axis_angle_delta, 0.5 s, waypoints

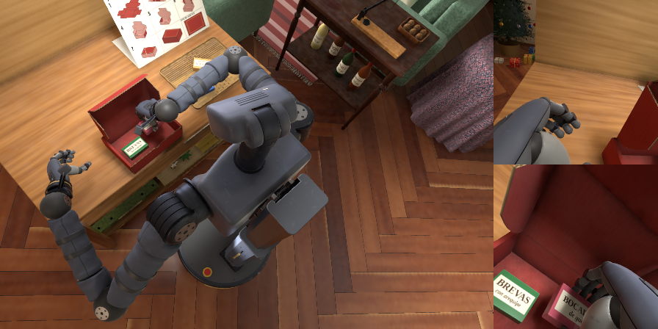R 467 59 885, -1 0 -100, 99 10 -1, 46, tips 15 15 124, 21 76 125, 4 76 125, -13 75 122, -28 90 109. L 465 322 929, 24 -70 -67, -94 -33 0, 50, tips 15 -15 124, 21 -80 126, 4 -79 125, -12 -80 122, -28 -81 109. Base. Camera -91 286 1917, 18 -36 -91, -66 -73 16

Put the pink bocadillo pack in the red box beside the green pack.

right position: -0.1 0.3 -4.1; rotation: 0.00 -0.01 1.00 2.0; gripper: 3.1; thumb: -0.1 1.3 -0.2; index: 0.1 -0.7 -0.1; middle: 0.0 -0.2 0.0; ring: 0.0 -0.3 0.0; little: 0.0 0.0 0.0
left position: 0.0 0.0 0.0; gripper: 5.0; thumb: 0.0 0.0 0.0; index: 0.0 -0.1 0.0; ring: 0.0 0.0 0.0; little: 0.0 0.0 0.0
base: 0.0 0.0 0.0
